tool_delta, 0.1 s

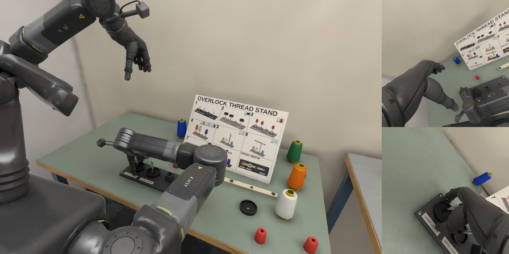R -225 566 695, 0 100 0, 7 0 100, 68, tips 15 5 124, 24 88 125, 7 88 125, -10 42 58, -22 41 53. L -165 153 652, 0 100 0, -32 0 -95, 96, tips 15 12 123, 21 -106 124, 4 -106 125, -13 -107 122, -28 -104 102. Base. Camera 1333, 1 47 88, 100 -1 0

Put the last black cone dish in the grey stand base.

R500500498500500500502t500499500i500500500m500501500r500499506l501497504 L500500500
